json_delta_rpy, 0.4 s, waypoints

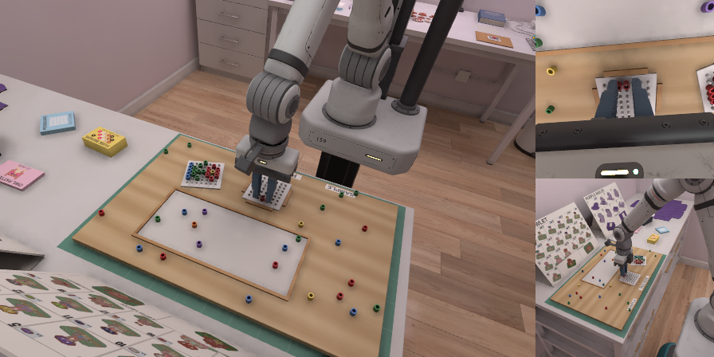R 513 -72 43, -1 0 -100, 6 -100 0, 18. Camera 944 99 528, -68 -26 -69, -43 90 8

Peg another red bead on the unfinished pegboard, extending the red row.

{"arm": {"position": {"x": 101.6, "y": 70.4, "z": 11.6}, "rotation": {"roll": 0.0, "pitch": -0.1, "yaw": 0.0}}}
